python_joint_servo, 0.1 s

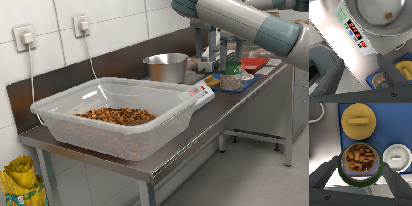R joints 106 15 -95 88 -81 86 -112, 641 2 109, 12 1 -99, 9 -100 0, 104. L joints 125 37 -110 98 -63 89 -44, 590 211 197, 0 0 -100, 99 -17 0, 79. Torso joints 586. Base. Camera -396 1210 508, 76 -56 -33, -61 -78 -10
right.servo_j([1.849, 0.254, -1.664, 1.544, -1.414, 1.507, -1.947])
right.gripper.move(0.104)
left.servo_j([2.183, 0.644, -1.918, 1.712, -1.096, 1.551, -0.763])
left.gripper.move(0.079)
torso.move(0.586)
base.move(0.000, 0.000, 0.000)

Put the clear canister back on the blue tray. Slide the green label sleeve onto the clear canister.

right.servo_j([1.801, 0.260, -1.689, 1.572, -1.462, 1.465, -1.925])
